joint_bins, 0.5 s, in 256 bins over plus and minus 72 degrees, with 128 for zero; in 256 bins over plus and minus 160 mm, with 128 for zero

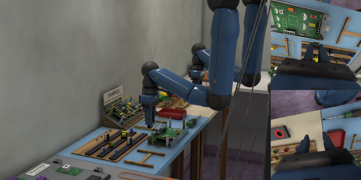R joints 17 -6 120 0 -114 -23, 370 -305 119, 0 0 -100, -9 100 0, 45. L joints -6 -6 116 0 -110 11, 390 183 98, 0 0 -100, -9 100 0, 21. Torso joints 750. Base. Camera -392 1637 650, 49 -84 -24, -86 -50 -1

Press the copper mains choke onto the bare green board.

128 128 128 128 128 128 123 119 121 122 128 142 137 0 128 128 128 128
